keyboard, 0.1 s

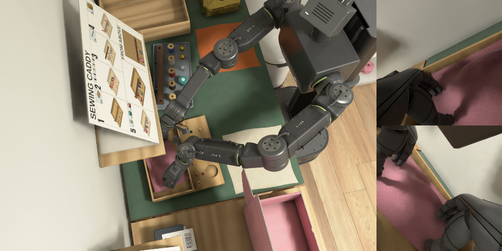R -180 1433 474, -3 100 -2, -82 -3 -58, 42, tips 13 12 104, 18 67 105, 3 67 105, -11 67 102, -23 69 92. L -126 1432 334, -2 100 -3, 71 4 71, 44, tips 13 -11 105, 18 -67 106, 3 -68 105, -10 -68 102, -23 -69 92. Base. Camera 1458, -4 93 36, 100 4 0

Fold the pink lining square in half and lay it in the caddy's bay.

R> f1 w1 x1 L> f1
